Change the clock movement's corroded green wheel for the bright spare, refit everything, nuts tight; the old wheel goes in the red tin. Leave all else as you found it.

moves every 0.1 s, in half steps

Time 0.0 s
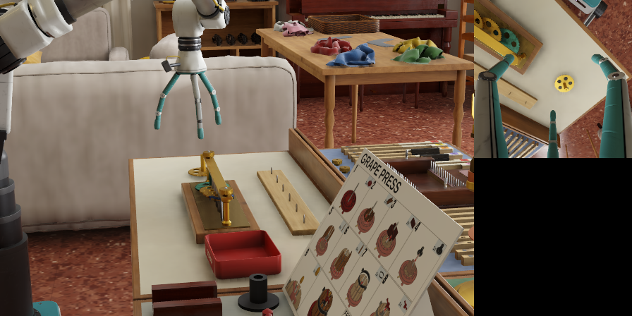C515 R470615755500600500473500596175t500404700i583548700m417548700e459507674

R497498501
R500496496t500506500i495497500m505497500
R505492487500504500500t500512500i490494500m510494500
R512484468500510500500t500511500i490494500m510494500
R523476447500516500500t500511500i491495500m509495500
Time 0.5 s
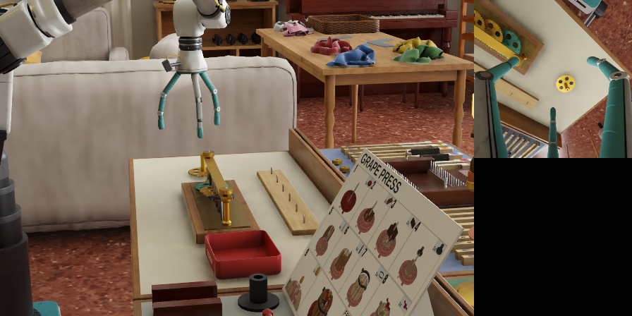C515 R471615753500600500474500597156t500415700i573542700m427542700e459506672

R533466425500526500500t500511500i490495500m510495500
R542460407498534499500t500511500i491495500m509495500
R544460403498536499500t500511500i491495500m509494500
R539464410498532499500t500511500i491494500m509494500
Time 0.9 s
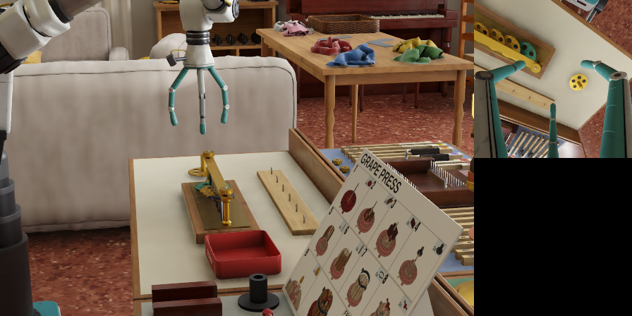C515 R477609740500600500490500599128t500430700i561536700m439535700e457504660

R529480432500524500500t500511500i491494500m510495500
R519500456500516500500t500511500i490494500m510495500
R509512478498510499500t500511500i490495500m510494500
R504514491t500511500i490495500m510494500
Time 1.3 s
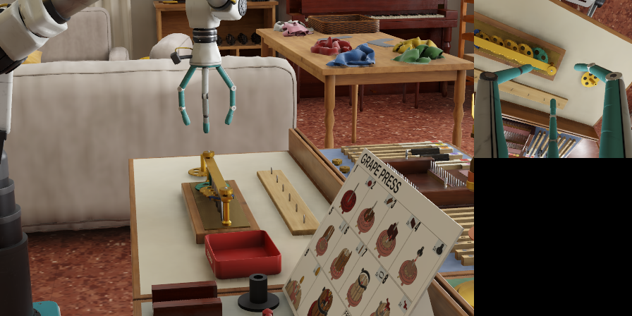C515 R481608731500600500501500600098t500446700i548528700m452528700e455503652

Rt500512500i490494500m510494500
Rt500512500i490494500m510494500
R497500501t500512500i490494500m510494500
Rt500512500i489494500m511494500
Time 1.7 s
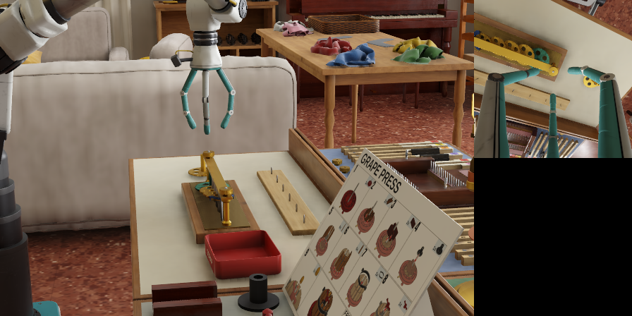C515 R481609731500600500502500600067t500462700i536520700m465520700e455504652

Rt500506500i489494500m511494500
Rt500506500i495497500m505497500
Rt500502499i499499499
Rt500510498i490494497m510494497
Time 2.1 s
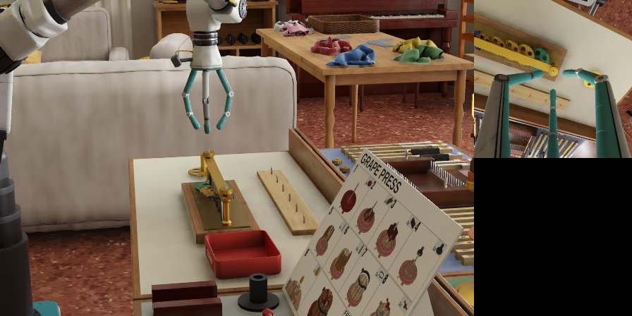C515 R481610731500600499502501600048t500471700i527515700m474515700e455504652

Rt500501500i498499500m502499500
hold
hold
R495496502
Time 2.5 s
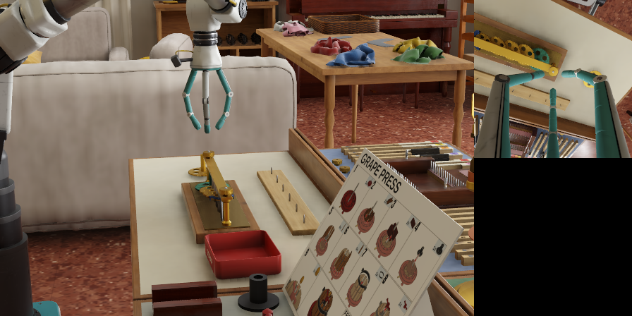C515 R481610731500600499502501600043t500472700i524514700m476514700e455504652

hold
hold
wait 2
R497508501
R497520501
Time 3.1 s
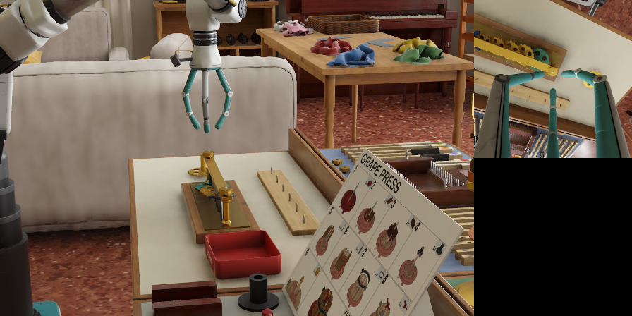C515 R481609731500600500502500600043t500472700i524514700m476514700e455504652

R497542503
R497558503
R497564503
R496562500
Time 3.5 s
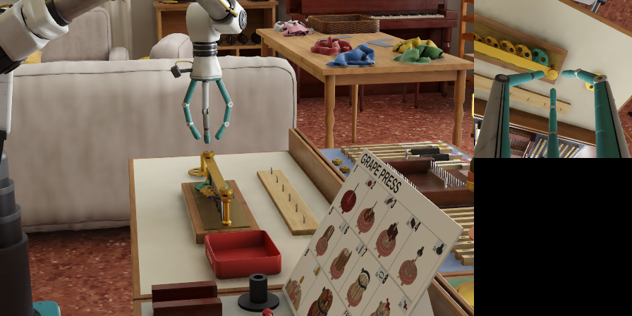C515 R481617731500600499502501600043t500472700i524514700m476514700e457507654

R496554500e519542501
R496544500e518544492
R497530501e514534492
R499518502
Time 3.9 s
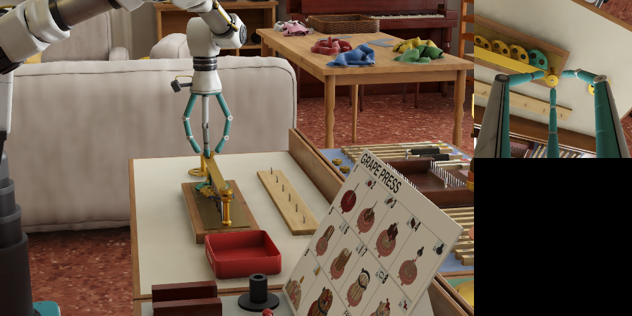C515 R480625731500600499502501600043t500472700i524514700m476514700e460513654

hold
hold
hold
Rt500503500i498499500m503498500
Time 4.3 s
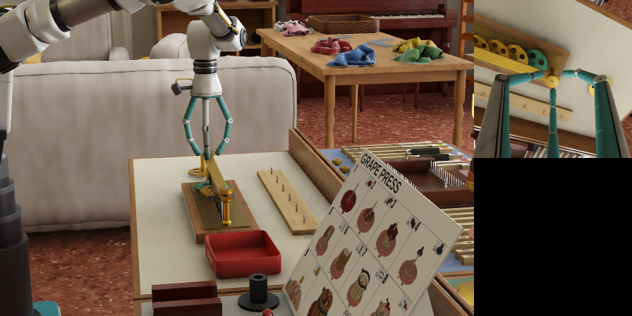C515 R481627731500600499502501600043t500472700i524514700m476514700e460514654

Rt500505500i496497500m505497500
Rt500505500i496497500m505497500
Rt500505500i496498500m505497500
Rt500505500i496498500m505497500
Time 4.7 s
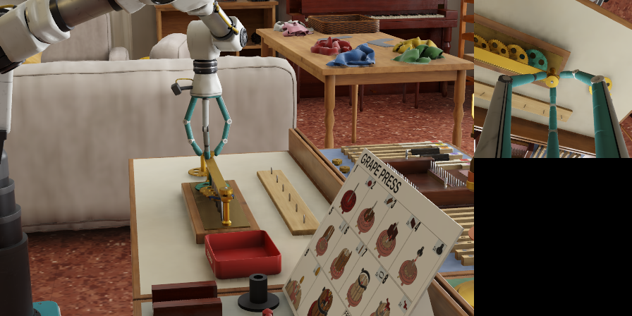C515 R481627731500600499502501600031t500478700i520511699m482510700e460514654

Rt500505500i496498500m505497500
Rt500505500i496498500m501500499
Rt500500499i496498500
Rt500499499i496498500
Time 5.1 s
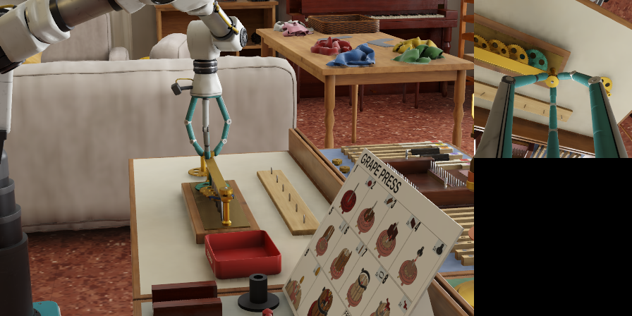C515 R481627731500600499502501600025t500481699i515509700m483510700e460514654

Ri496497500
Rt500504500i496498499m504497499
Rt500509498i491495496m509494497
Rt500508498i492496496m509495497
Rt500508498i490497496m509493497
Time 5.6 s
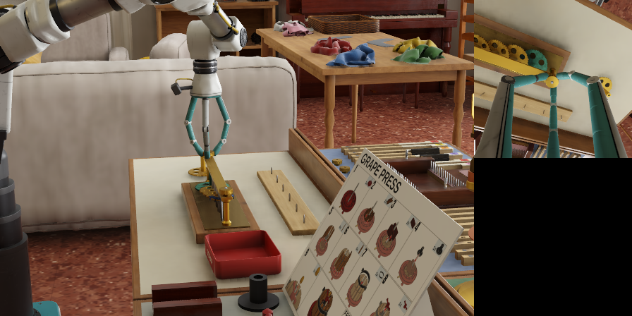C515 R480627731500600499502501600022t500482699i514506699m484511699e460514654

Rt500507498
Ri490497497
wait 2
R500496500t500510497i486495496m512491496
R503496499502494501500t500511497i485495495m513490495
R502498501502456501500
R502498501500410500500t500511496i483494494m514489494e512546475
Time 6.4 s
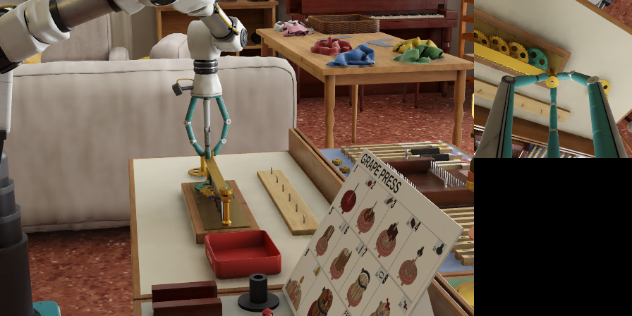C515 R480627731500600500491500600021t500483699i514507699m484510699e461514653

R502496501500374500500t500513496i481493493m516488494
R502496501500364500500t500514495i480491492m519488492
R502496501501396498500t500515495i479491492m521488492
R501496503501438498500
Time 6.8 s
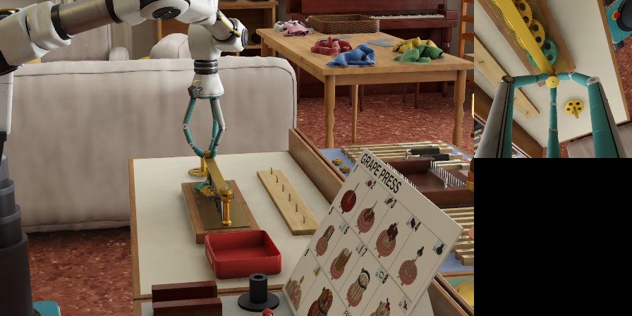C515 R481627730500600500434500575021t500484699i513507699m484510699e462521650

Ri479490491
hold
hold
hold
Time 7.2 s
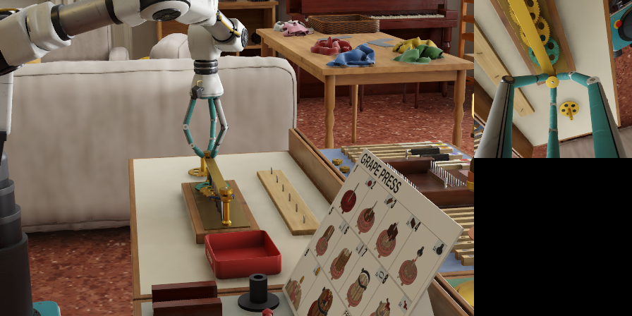C515 R481627730500600500429500570021t500484699i513507699m485510699e462522650

R500496504500454500500t500513495i480492492m519488492
R500496504500408500500t500512496i482493493m517489493
R500496504500370500500t500511497i483494494m516490494e505522493
R500496504501354498500t500510497i484494494
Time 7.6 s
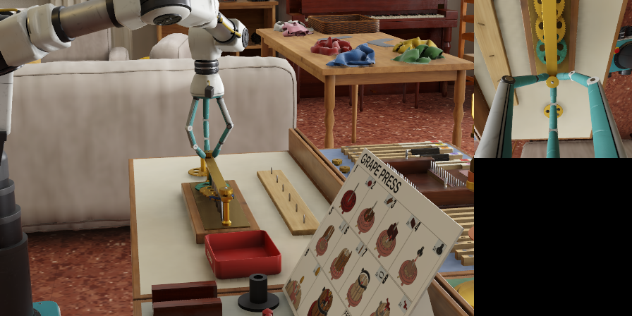C515 R481627730500600500405500531021t500484699i513507699m484510699e463524649

R498496506501348498500m515491494
R498496506501348498500i485494494e504524491
R498496506500346500500t500509498i485495495
R496496505500346500500m514491495e503520493
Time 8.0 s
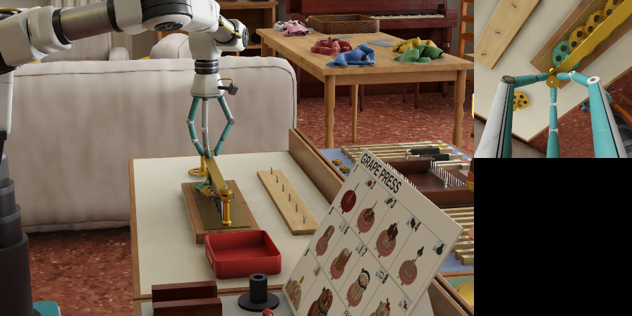C515 R481627730500600500412500452021t500483699i514507699m484510699e463527648

R496496505500346500500
R494496504500346500500
R494496504500346500500e502520490
R494498504500346500500
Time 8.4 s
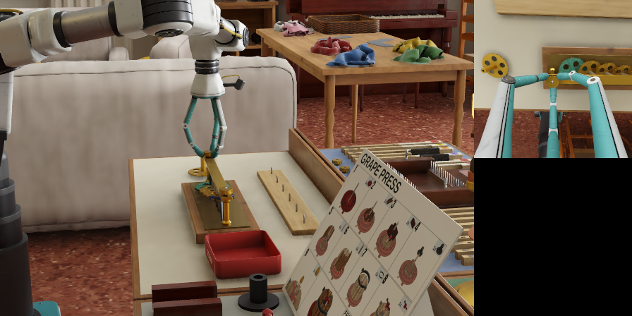C515 R482627731500600500475500403021t500483699i513508699m484510699e464530647

R492496503500346500500t500509497i485494495m515493495
R493498502499346502500e501516492
R493498502499346502500
R494496500499346502500i485495495
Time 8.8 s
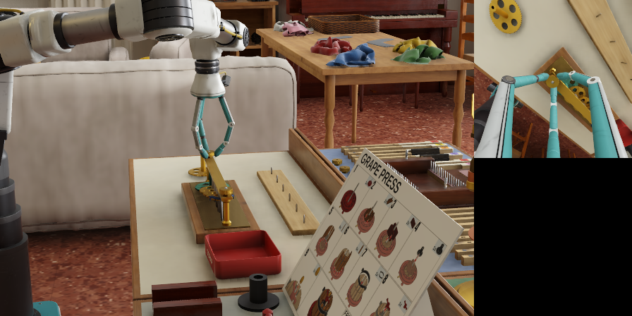C515 R482627731500600500554500416021t500484699i514508699m485511699e464532647

R494496500500346500500
R494496498500346500500m514491495e500514489
R494498498500346500500
R497498497500346500500
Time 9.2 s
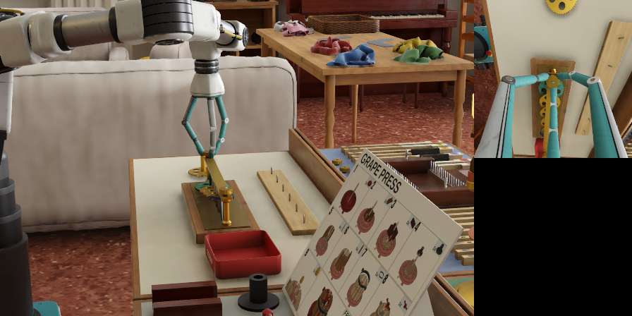C515 R481626731500600500598500482021t500484699i514508699m484511699e464534646

R497498497498346499500e500512494
R497496497498346499500
R499496497498346499500
R499498497498352499500m515493495
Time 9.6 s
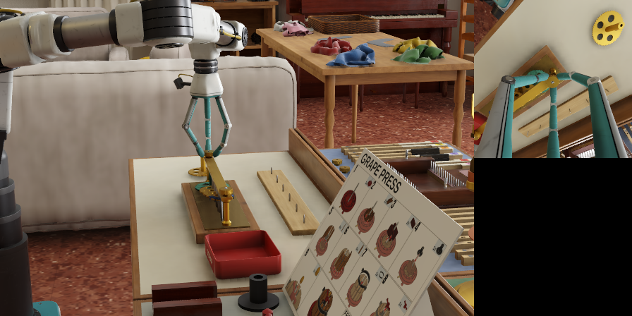C515 R481626731500600500580500559021t500483699i514508699m484510699e464536645

R501498498500390500500e501508498
hold
hold
hold
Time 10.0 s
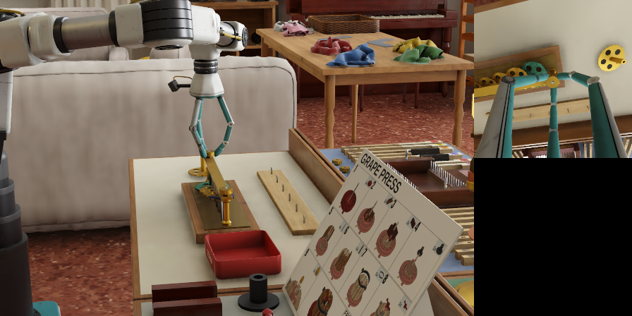C515 R481626731500600500554500584021t500484699i514508699m485511699e464536645

hold
hold
R502496501498502499500t500506498i489496496m511494496
R502496501498506499500t500502499i496499499m504498499
R504496501500510500500t500499500i500501500m499500500
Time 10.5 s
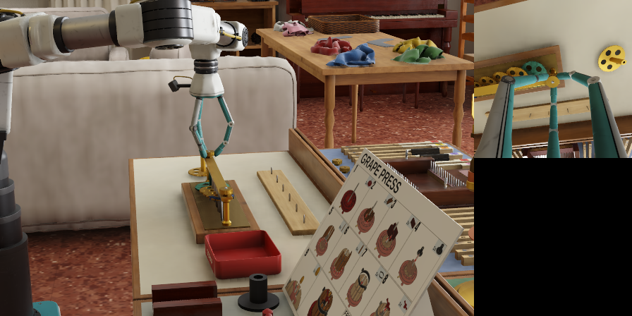C515 R481626731500600500554500584022t500483699i515508699m485511699e464536645

R504498501500520500500t500499500i500501500m499501500
R502498501500554500500t500499500i500501500m498501500
R500498500500594500500t500499500i501501500m497502500
R497498501500626500500t500498500i502501500m497502500e499494502
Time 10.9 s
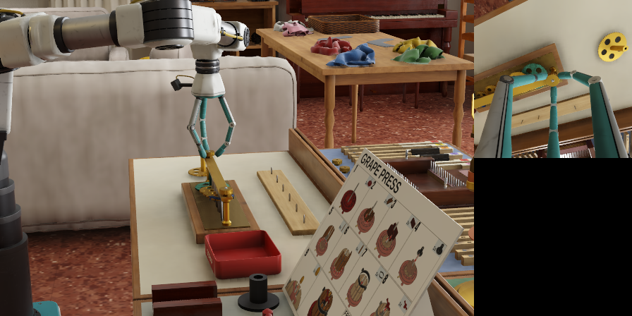C515 R482626731500600500572500569028t500480699i517509700m483512699e464536645

R497496501500640500500m499501500
R497496503498646499500t500498499
R497498503498648499500
R497498501498650499500t500499500i502501499m499499500e499492502
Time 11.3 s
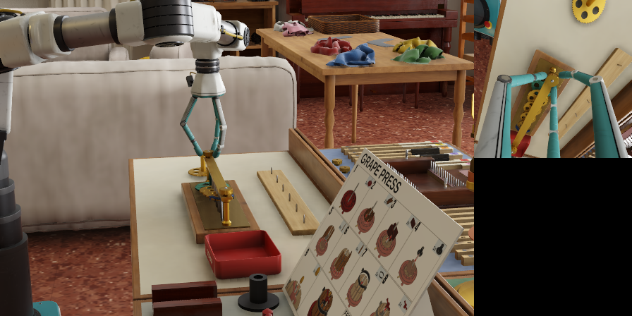C515 R482626731500600500600500500032t500477698i519510700m481513699e464535646

R497498501500650500500t500500501
R497498501501650498500t500500501i501501500e497486497
R497498501500650500500
R497498501500650500500
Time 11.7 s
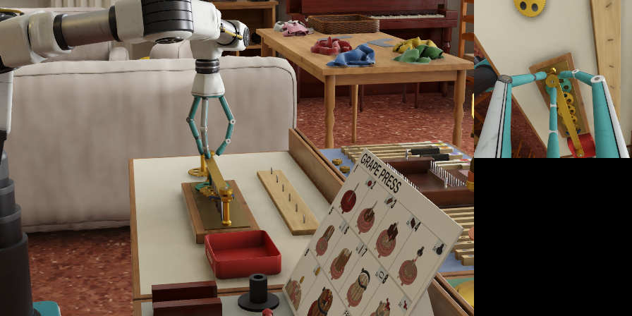C515 R482626731500600500569500428033t500477699i520511699m481512699e464533646

R497498501500650500500e497484501
R497498501500650500500
R497496501498650499500
R497496501500650500500
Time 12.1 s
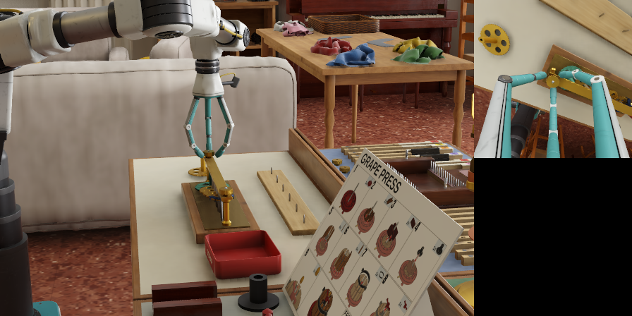C515 R481626731500600500495500400033t500477699i520511700m481512699e464530647

R497498501498650499500e497486501
R497498501500650500500
R497498501500650500500
R497498501500650500500e497480507
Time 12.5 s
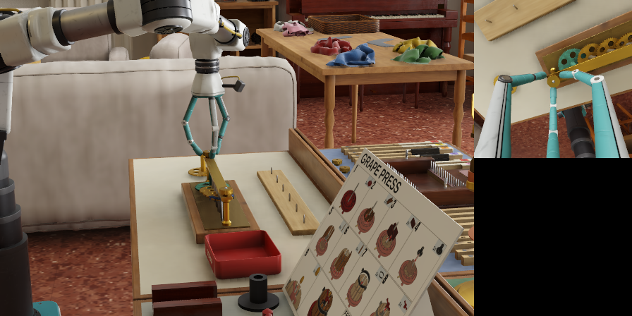C515 R481626731500600500425500434033t500477699i520511700m481512699e463528647

R497498501500650500500
R497496501498650499500
R497496501498650499500
R497498501500650500500
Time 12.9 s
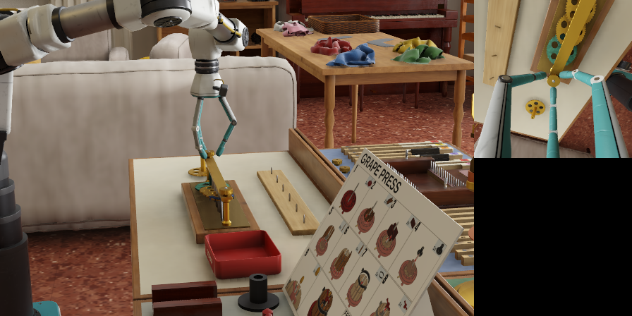C515 R481626731500600500400500509033t500477699i520511700m481512699e463524649

R499498502500650500500e496482505
R497498501500650500500
R497498501500650500500
R497498501500650500500
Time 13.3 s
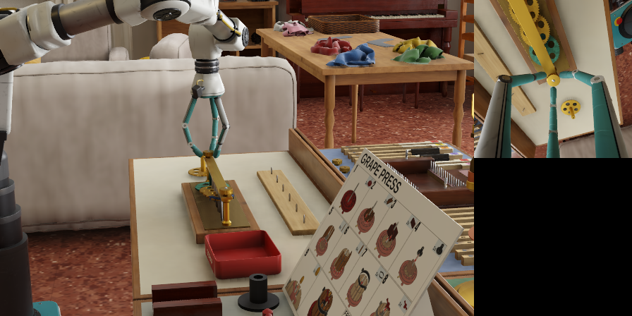C515 R481626731500600500438500578033t500477699i520511700m480512699e462521650

R497498501500644500500t500503500i497499500m501498500e495478513
R497498501500608500500t500505500i495498500m503497500
R497496501500566500500t500505500
Rt500505500i496497500m504498500
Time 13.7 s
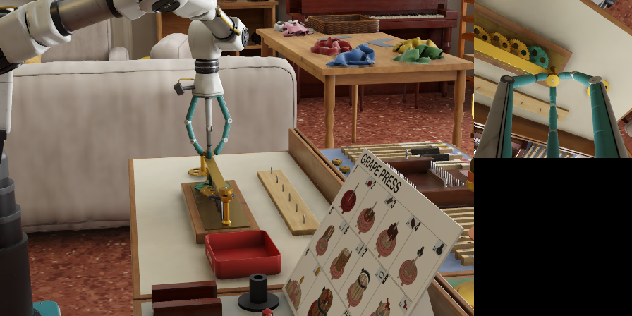C515 R481626731500600500497500600026t500481700i517510700m483510699e461518652

R499498502500500500500t500499500i500499500m504498500
R499498502500454500500t500499500
R497498501500408500500t500505499i495497498
R497498501500374500500t500510497i489494496m508496497
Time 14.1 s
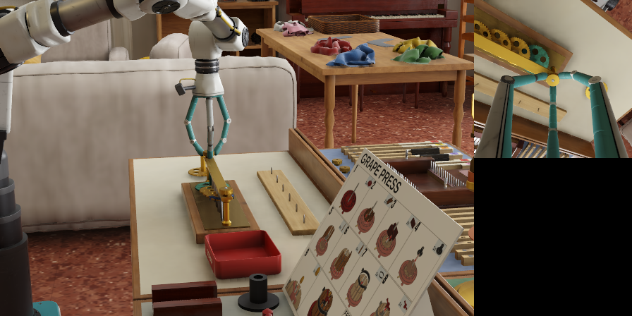C515 R481626731500600500482500598024t500481700i516510700m485508699e462519651

R498498499500356500500t500512496i487491495m511494495
R499496502500350500500e506528490
R499496502500348500500t500510497i488489495m511493496
R497496501501348498500
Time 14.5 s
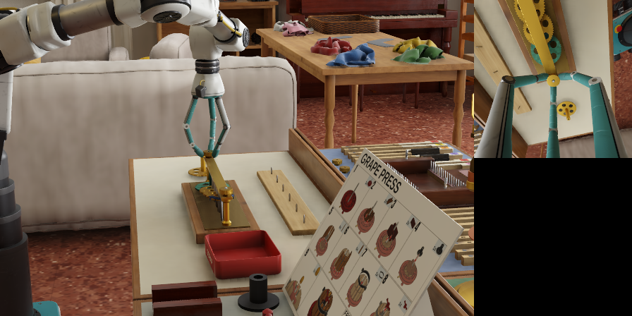C515 R481626731499600500418500557022t500483699i515511699m486509699e463523650

R497496501501348498500t500510497i487488495m512492496e504522491
R498496499501346498500t500511497i486488494m512492495
R500496500501346498500
R500496500500346500500i487487495m513492495e503520493
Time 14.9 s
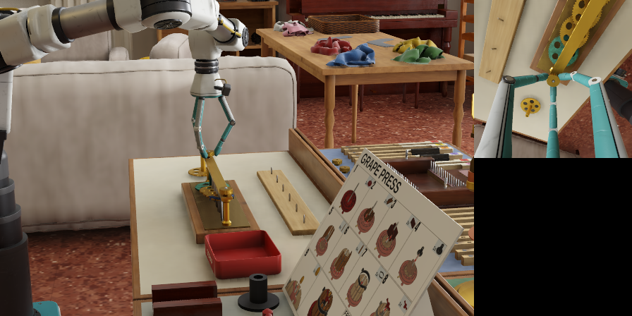C515 R481626731500600500402500478022t500483699i514511699m486509699e463526648

R500496500500348500500
R499496502500348500500
R499496502501346498500
R501498503501346498500e502516494
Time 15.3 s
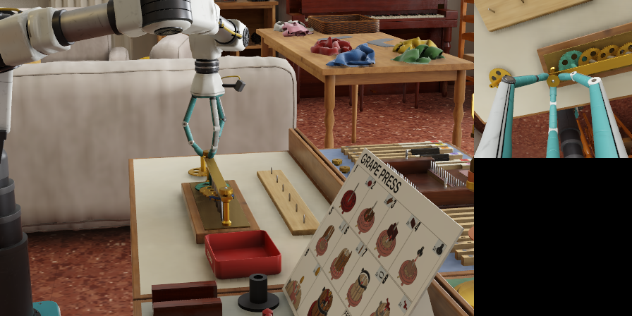C515 R481626731499600500450500414021t500483699i514511699m486509699e464529647

R501496503501346498500
R501496503500346500500
R501496503500348500500i489487495m514493495
R501496503500348500500e501516492
